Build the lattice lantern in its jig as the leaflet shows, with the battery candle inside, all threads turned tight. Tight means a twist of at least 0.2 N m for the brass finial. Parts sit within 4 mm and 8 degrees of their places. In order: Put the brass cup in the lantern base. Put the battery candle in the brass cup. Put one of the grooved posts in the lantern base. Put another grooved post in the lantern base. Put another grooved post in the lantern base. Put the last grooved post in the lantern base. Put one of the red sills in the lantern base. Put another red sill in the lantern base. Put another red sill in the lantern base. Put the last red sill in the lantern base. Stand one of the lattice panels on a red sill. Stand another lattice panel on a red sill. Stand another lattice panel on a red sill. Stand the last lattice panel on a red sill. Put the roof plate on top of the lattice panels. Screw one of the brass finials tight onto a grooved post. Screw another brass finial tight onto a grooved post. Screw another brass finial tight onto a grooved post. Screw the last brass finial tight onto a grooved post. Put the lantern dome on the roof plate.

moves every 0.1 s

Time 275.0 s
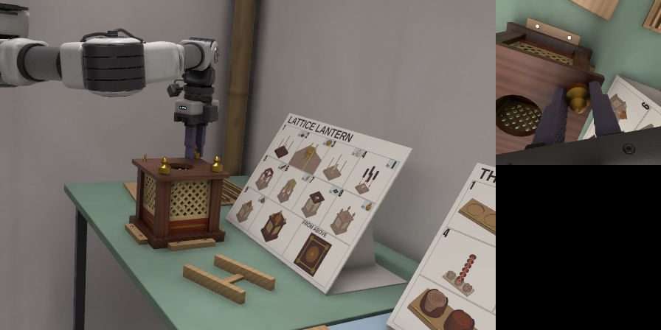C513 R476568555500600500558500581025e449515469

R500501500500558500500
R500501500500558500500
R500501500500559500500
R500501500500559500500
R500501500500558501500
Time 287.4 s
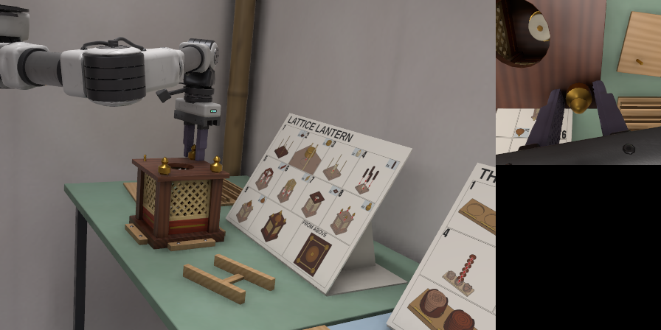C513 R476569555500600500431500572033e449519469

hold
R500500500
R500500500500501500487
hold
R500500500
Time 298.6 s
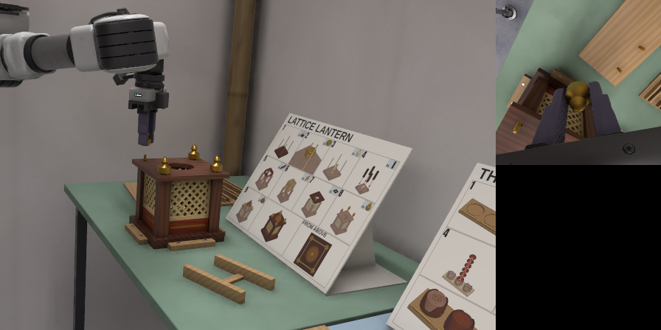C513 R447563564500600500517500599025e451507474

R505478471499459500500
R504479471499459500500e482510476
R504480470500459500500e478504476
R505484470500459500500e476498477
R504491470499459500500e475497477
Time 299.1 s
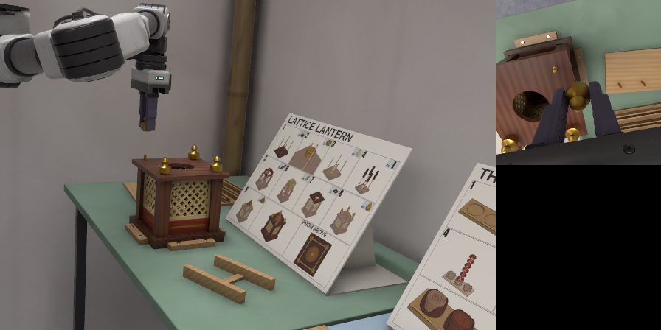C513 R450552547500600500443500582025e439509459

R503502477499467500500e478496481
R502513486500480500500e485501488
R501515494500491500500
hold
hold
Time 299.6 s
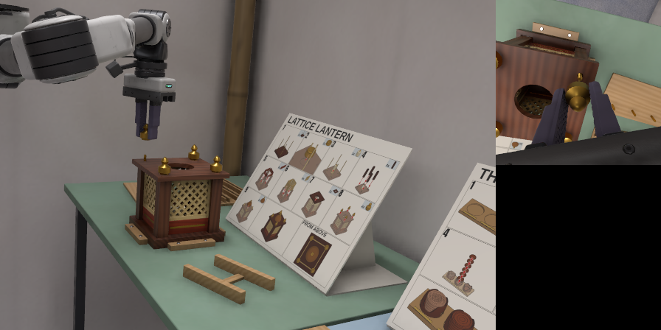C513 R451556540500600500419500559025e432510453

R500500501
hold
R500504500
R500511501
R499516501
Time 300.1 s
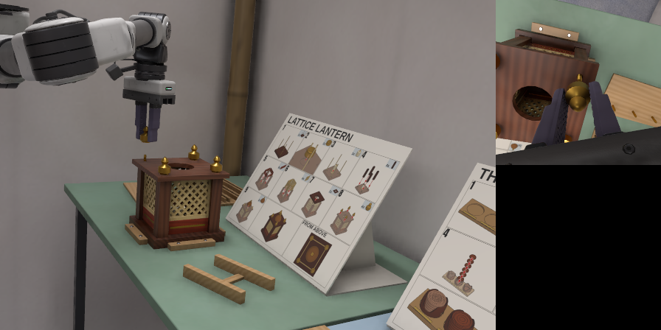C513 R451559541500600500419500559025e433512453

R499517502
R500515501
R500511500
R500506500
hold
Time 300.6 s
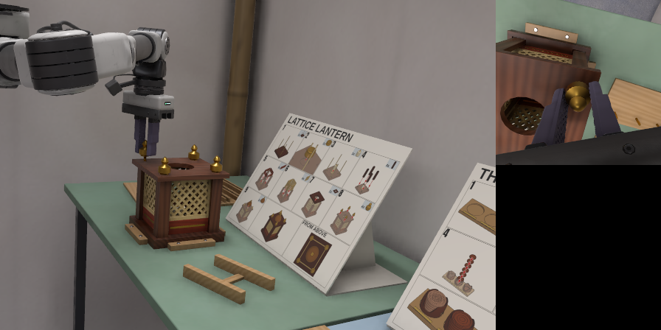C513 R450566541500600500419500559025e433515453

hold
hold
R500503500
R500505500
R500504500
R500503500500504500500
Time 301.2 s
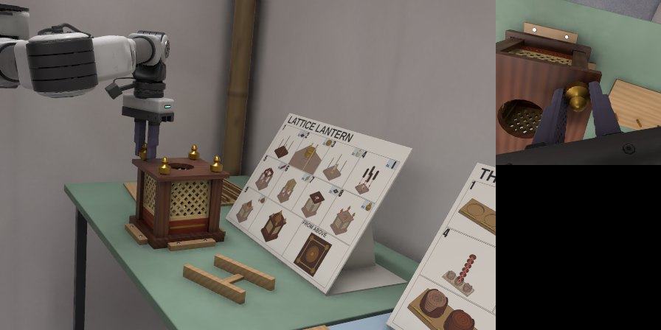C513 R450567541500600500419500559025e433516453

R500501500500524500500
R500501500500546501500
R500501500500557501500
R500501500500559500500
R500501500500558500500
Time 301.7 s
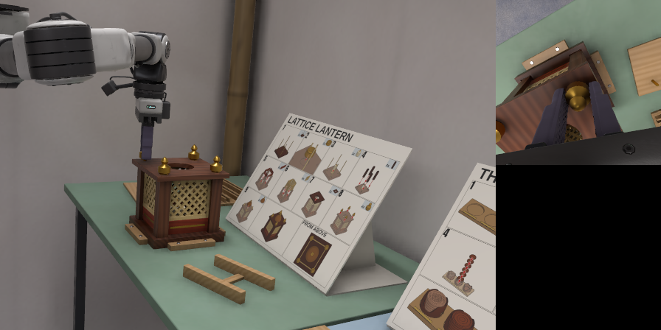C513 R451567541500600500485500599025e432511453

R500501500500558500500
R500501500500559500500
R500501500500559500500
R499501500500558500500
R499501500500558500500
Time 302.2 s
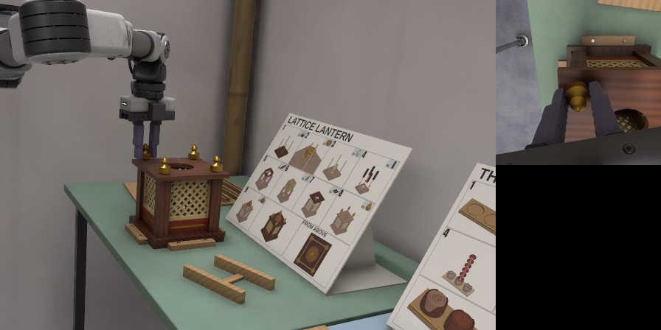C513 R450567541500600500581500558025e430503453

R499501500500559501500
R500501500499559501500
R500501501499558500500
R500501501500558500500
R500501501500559500500e498492501
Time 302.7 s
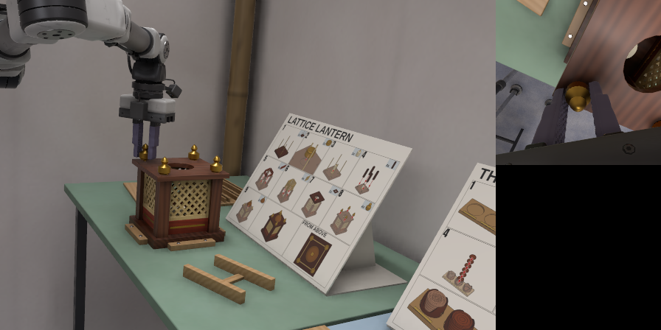C513 R450567541500600500589500454025e428494455

R500501501500559500500e501502500
R500501501500558500500
R500501501500558500500e500499500
R500501501500559500500e501503500
R500501500500559501500e500498502
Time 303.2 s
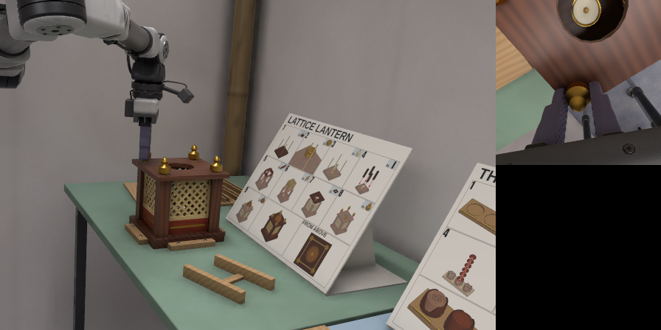C513 R450567541500600500499500400025e428493455

R500501500499558501500e503504500
R500501500499559500500e502503500
R500501500499559500500
R500501500499554500500
R500501500500534500500
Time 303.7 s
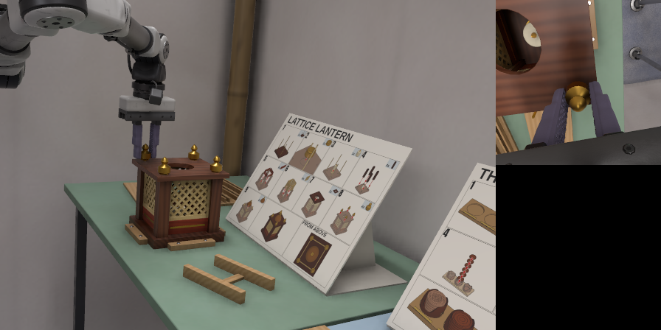C513 R450568541500600500412500453025e428490456

hold
R500501500500502501500
hold
hold
R500501500500499500510
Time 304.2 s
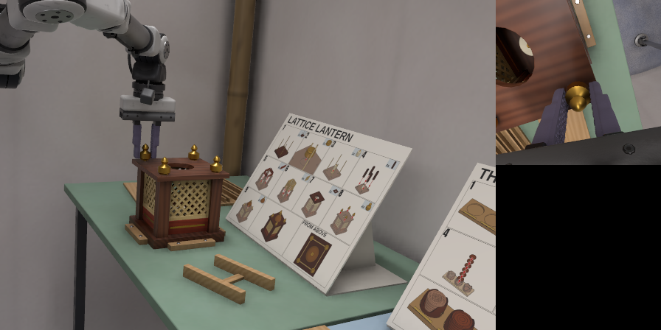C513 R450568541500600500407500463025e428489456

R500501500500498500508
hold
R500501499500494500500
R500500499500474500500
R500500500500454500500
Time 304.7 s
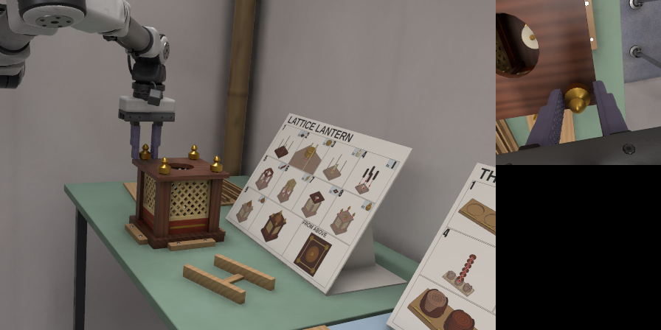C513 R450568541500600500420500440033e428490456

R500500500500444500500e505520495
R500500500500442500500
R500500500500442500500
R501500500500442500500
R501500500501442500500
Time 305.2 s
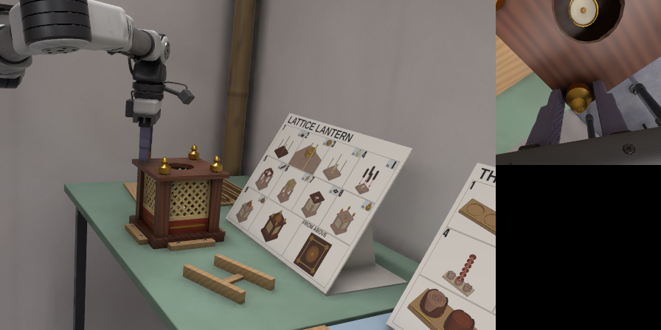C513 R450568541499600500516500401033e430500454

R500500500501442500500
R500500500500442500500e504518498
R500500500500442499500
R500501500501442500500
R499501500500442500500
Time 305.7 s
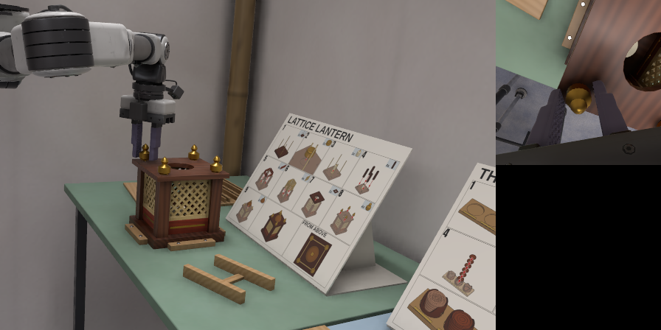C513 R450568541500600500595500469033e432509453

R500500500500442500500
R500500500500442500500
R500500500500442500500
R500500500501442500500e502516501
R500500500500442500500
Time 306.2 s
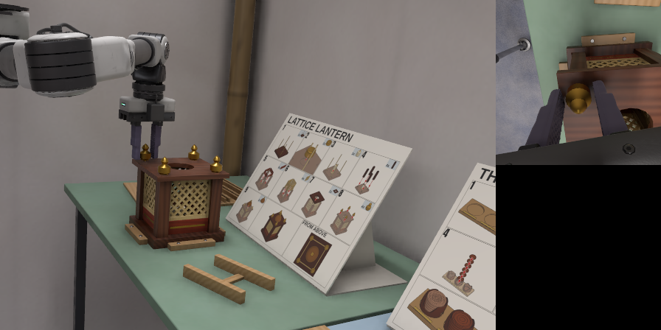C513 R450568541500600500572500570033e433516453

R500500500500442500500
R500500500500442500500
R500500500500443500500
R500500500500442500500
R500500500500442500500
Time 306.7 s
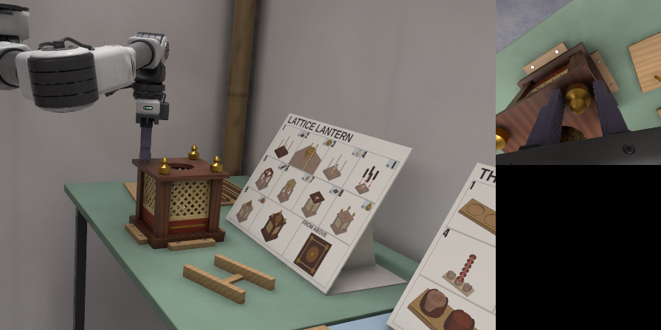C513 R450568541500600500471500596033e434521453

R500500500500442500500e499493499
R500500500500446500500
R500500500500466500500
hold
hold
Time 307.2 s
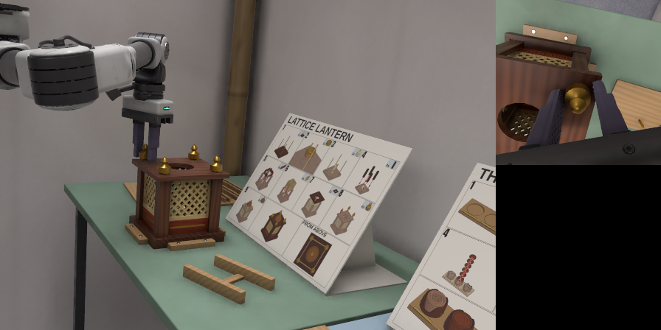C513 R450568541500600500420500561033e434520453

R500500500500500500500
hold
hold
R500500500500500500487
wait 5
R500500500500504500500
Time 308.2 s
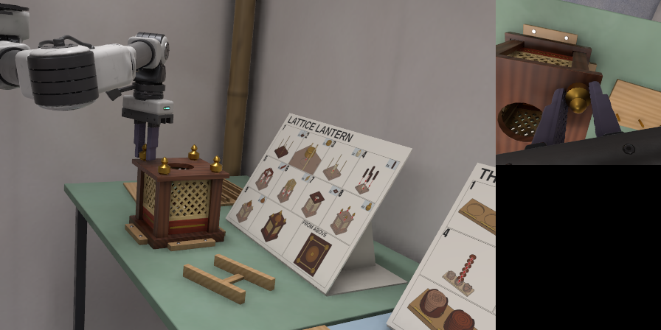C513 R450568541500600500420500560025e434520453

R500500500500525500494
R500500500500546500500
R500500500500556500500
R500500500500558500500
R500500500500558500500
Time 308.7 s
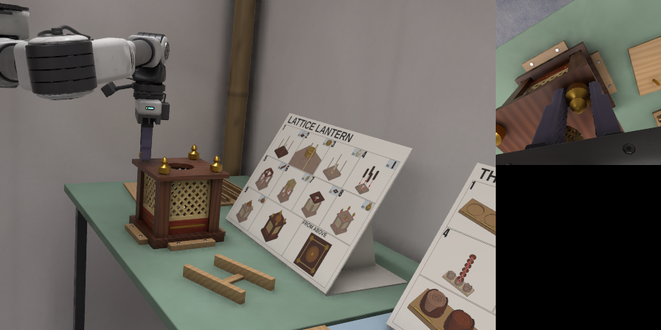C513 R450568541500600500476500597025e433516453

R500500500500558500500
R499500500500558500500
R499500500500558500500
R500500500500558501500
R500500500500558501500
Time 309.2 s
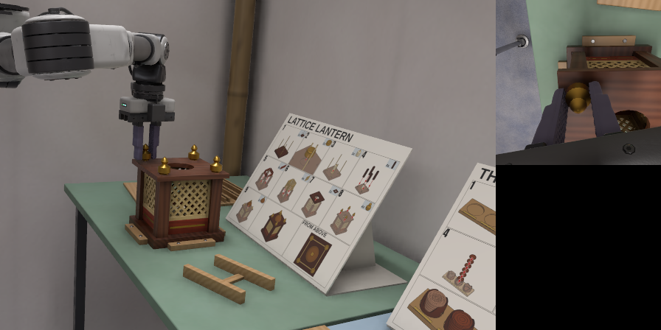C513 R450568541500600500582500557025e432509453

R500500500500559500500
R500500500499559500500
R500500500499558500500
R500500500499558500500
R500500500500558500500
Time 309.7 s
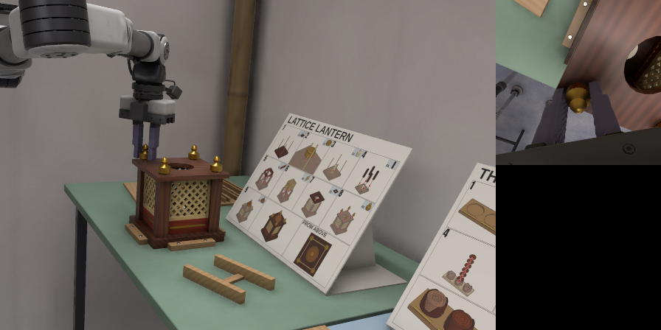C513 R450568541500600500593500463025e430501454

R500500500500556500500
R500500500500542500500
R500500500500527500500
R500500500500521501500
R500500500500520501500
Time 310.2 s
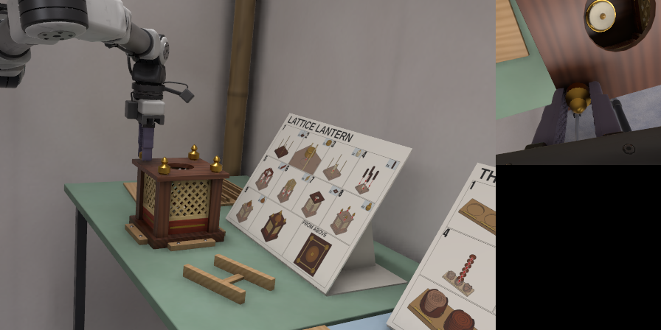C513 R450568541500600500536500407025e429495455

R500500500500519500500
R500500500500521500500
R500500500500535500500e500505498
R500500500499550500500e501503499
R500500500499557500500e501496503
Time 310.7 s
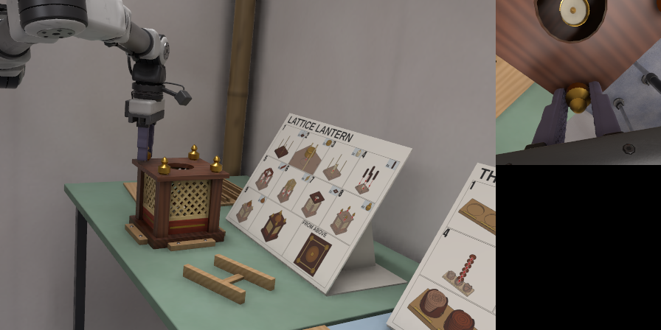C513 R450568541500600500477500403025e429494455

R500500500499558500500e502503500
R500500500500558500500
R500500500500554500500
R500500499499534501500
hold
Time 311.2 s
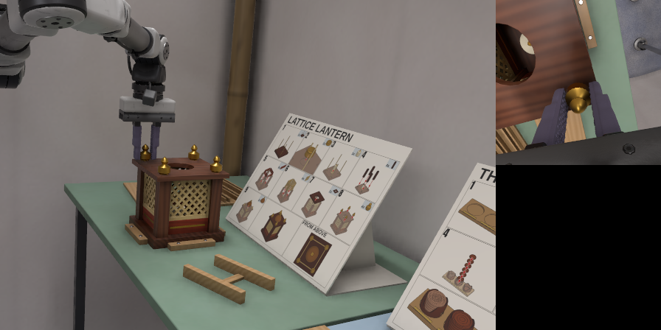C513 R450568541500600500408500461025e428491456

R500500500500502500500
hold
hold
R500500499500499500510
R500500499500499500508
R500500500500499500500
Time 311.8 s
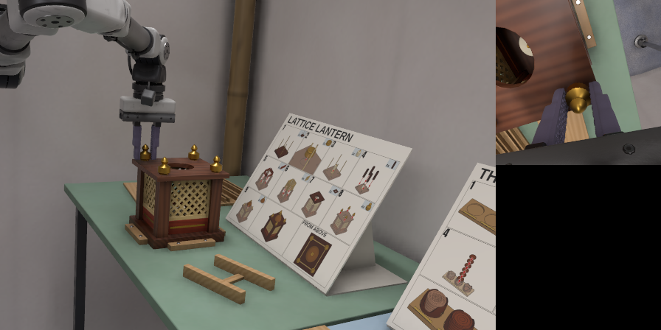C513 R450568541500600500407500462025e428490456

R500500500500494500500e502505499
R500500500500474500500
R500500500500454500500
R500500500500444500500
R500500500500442500500e504520496
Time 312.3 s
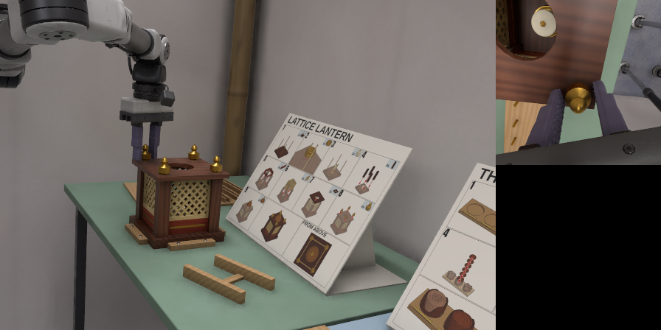C513 R450568541500600500444500417033e429496455

R500500500500442500500
R500500500500442500500
R500500500501442500500
R500501500501442500500
R500500500500443500500
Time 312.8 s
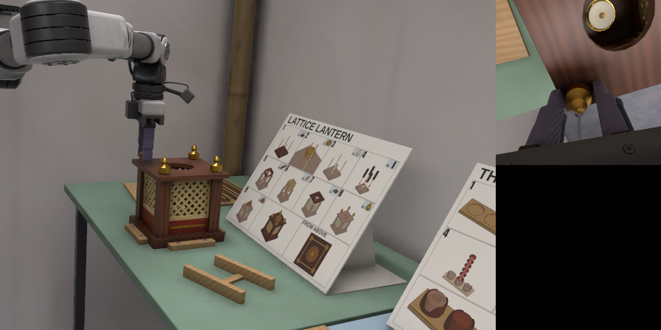C513 R450568541500600500548500412033e431505453

R500500500500442500500
R500500500501442500500
R500500500501442500500e502517499
R500500500500442500500
R500500500500442499500
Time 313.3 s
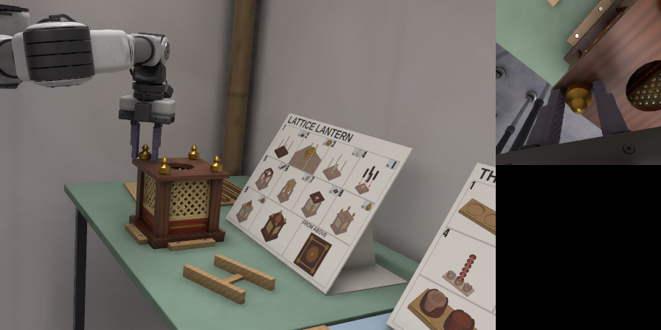C513 R450568541499600500600501501033e432513453

R500500500500442500500
R500500500500442500500
R500500500501442500500
R500500500500442500500
R500500500500442500500
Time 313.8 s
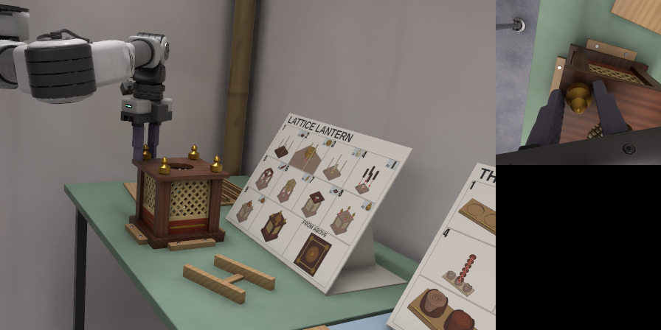C513 R450568541500600500545500589033e433518453

R500501500500442500500e502513500
R500500500500442500500
R500500500500442500500e500497500
R500500500500442500500e499491499
R500500500500446500500
